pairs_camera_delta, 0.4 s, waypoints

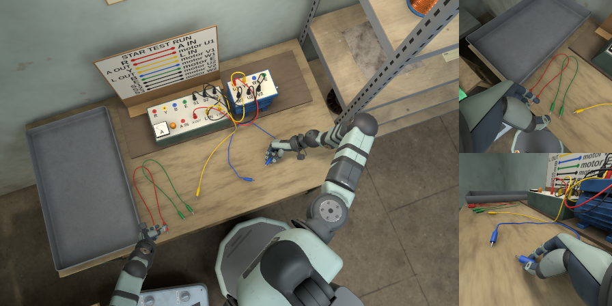R 164 27 1473, -40 74 54, -83 -55 13, 0, tips 15 30 105, 14 49 106, 5 37 56, -8 34 50. L -236 253 1232, 56 -34 76, 76 -15 -63, 17, tips 13 -19 104, 13 -60 105, 5 -37 62, -8 -34 56. Base. Camera 2268, 0 -24 -97

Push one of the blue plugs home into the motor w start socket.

R: position x=+3 y=-9 z=-24 rotation rx=+3.1 ry=+0.3 rz=-1.1 grip=-1 thumb thumb_x=+0 thumb_y=+17 thumb_z=-6 index index_x=+2 index_y=-17 index_z=-7 middle middle_x=+0 middle_y=+0 middle_z=-2 ring ring_x=+0 ring_y=+1 ring_z=-3 | L: position x=+0 y=-1 z=+0 grip=+1 thumb thumb_x=+0 thumb_y=+0 thumb_z=+0 index index_x=+0 index_y=+0 index_z=+0 middle middle_x=+0 middle_y=+0 middle_z=+0 ring ring_x=+0 ring_y=+0 ring_z=+0
